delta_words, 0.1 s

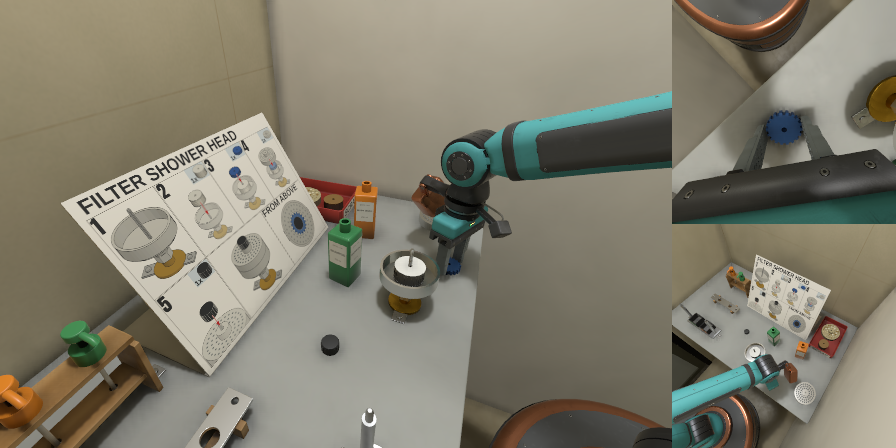R 228 440 516, 0 100 0, -78 0 -63, 47. Camera 458, -1 56 83, 100 1 0

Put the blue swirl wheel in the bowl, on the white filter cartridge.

R left 3 up 29 near 4 ccw 2 close 6
